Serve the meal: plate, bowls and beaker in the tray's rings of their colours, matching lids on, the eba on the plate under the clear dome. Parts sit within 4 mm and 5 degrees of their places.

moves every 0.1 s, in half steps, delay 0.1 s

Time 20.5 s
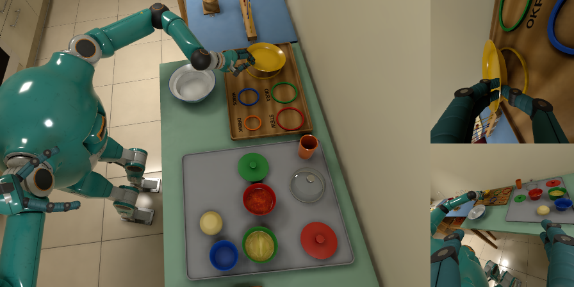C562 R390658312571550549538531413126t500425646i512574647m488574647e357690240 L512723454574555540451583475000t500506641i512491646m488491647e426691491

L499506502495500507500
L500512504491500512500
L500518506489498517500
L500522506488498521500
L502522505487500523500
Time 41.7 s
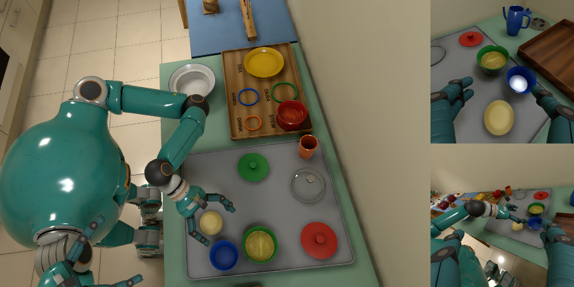C562 R430658269561550561553531421126t500425646i512574647m488574647e411690192 L478714290557570457439501420098t500558646i512443646m488443646e463700381

L483530460
L500528472499504502500
L508522484
L509512493
hold
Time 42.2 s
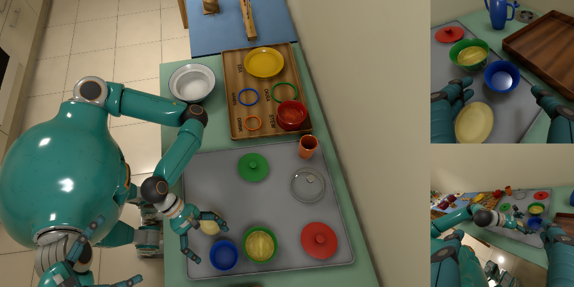C562 R430658269561550561553531421126t500425646i512574647m488574647e411690192 L475720282555570455436501423098t500558646i512443646m488443646e462702377

hold
hold
L506508496
L512516490
L519526483
L525532479
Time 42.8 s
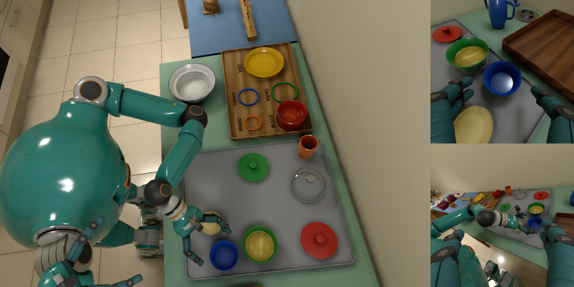C562 R430658269561550561553531421126t500425646i512574647m488574647e411690192 L477723281555570454436501424098t500558646i512443646m488443646e461704377

L524532481
L521528484t500495500i500505500m500505500
L516522487t500487500i500513500m500513500
L512516490i500513500m500513500
L506510496i500512500m500513500
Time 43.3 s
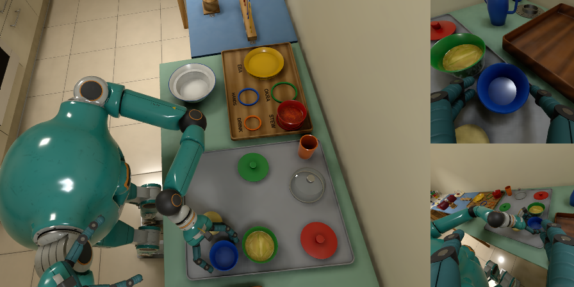C562 R430658269561550561553531421126t500425646i512574647m488574647e411690192 L483730276555570455436501424082t500550646i512451646m488451646e460706375

Lt500507500i500501500m500501500
L500500500t500503500i500503500m500501500
Lt500497500i500506500m500503500
Lt500487500i500512500m500510500
hold
